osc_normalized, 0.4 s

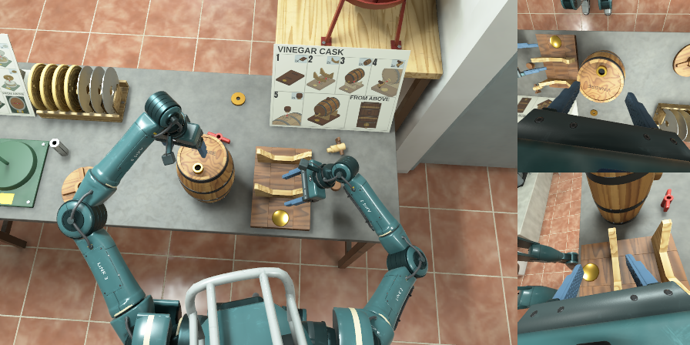R 488 -78 133, -8 69 -72, 99 10 -1, 76. L 514 200 344, 0 -9 -100, 21 97 -9, 83. Base. Camera 66 -12 1377, 35 2 -93, 5 -100 0

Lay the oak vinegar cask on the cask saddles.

[0.180, 0.486, -0.190, 0.003, -0.003, -0.255, -1.00, 0.055, 0.106, 0.237, -0.190, 0.032, 0.420, -0.99, 0.000, 0.000, 0.000]
